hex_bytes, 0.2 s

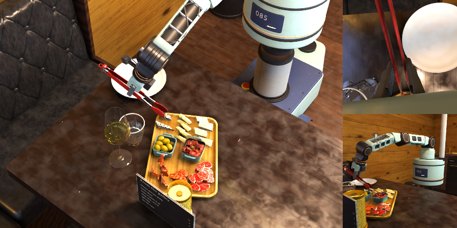R -140 1404 1284, -36 91 21, 49 -1 87, 22. Camera 1475, 0 76 65, 100 0 0

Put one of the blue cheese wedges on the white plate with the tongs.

800800800800800800CFE
